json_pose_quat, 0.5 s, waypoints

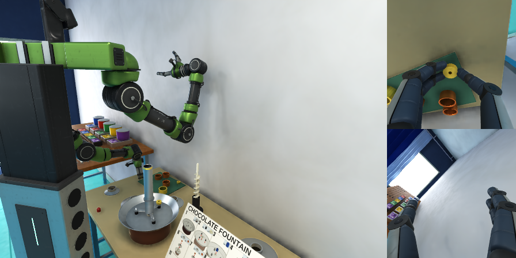R 566 -244 825, 62 73 29, 33 -58 75, 126, tips 0 -75 146, 12 74 147, -12 74 147. L 623 -13 47, 7 -12 -99, 87 50 0, 18, tips 0 18 145, 12 -17 147, -12 -18 147. Base. Camera -674 -650 810, 94 18 -28, 20 -98 2
{"right": {"position": [0.566, -0.244, 0.825], "rotation": [0.013, 0.378, 0.458, 0.804], "gripper": 0.126, "thumb": [0.000, -0.075, 0.146], "index": [0.012, 0.074, 0.147], "middle": [-0.012, 0.074, 0.147]}, "left": {"position": [0.623, -0.013, 0.047], "rotation": [0.061, 0.501, 0.863, -0.034], "gripper": 0.018, "thumb": [0.000, 0.018, 0.145], "index": [0.012, -0.017, 0.147], "middle": [-0.012, -0.018, 0.147]}, "base": [0.000, 0.000, 0.000]}

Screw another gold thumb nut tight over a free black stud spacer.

{"right": {"position": [0.565, -0.245, 0.825]}, "left": {"position": [0.594, -0.027, 0.085], "gripper": 0.003, "thumb": [0.000, 0.008, 0.141], "index": [0.012, -0.008, 0.144], "middle": [-0.012, -0.008, 0.144]}}
